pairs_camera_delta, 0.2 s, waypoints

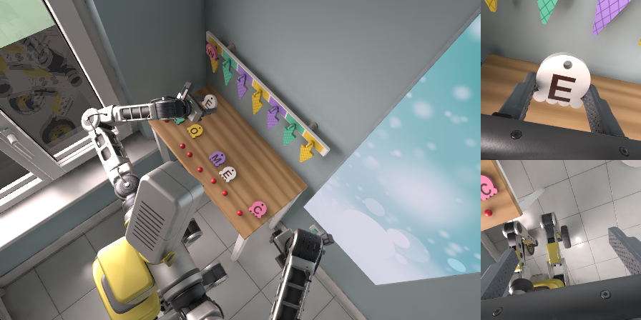R 127 276 869, -8 42 90, 54 78 -32, 110. L -124 -214 1193, 59 -23 78, 64 72 -27, 57. Base. Camera 1178, 8 -42 -90

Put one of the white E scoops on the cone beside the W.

R: position x=+0 y=+0 z=+0 | L: position x=+12 y=-42 z=-20 rotation rx=+9.6 ry=+11.2 rz=-4.4 grip=-10 | base forward=+0 left=+0 turn_left=+0.0
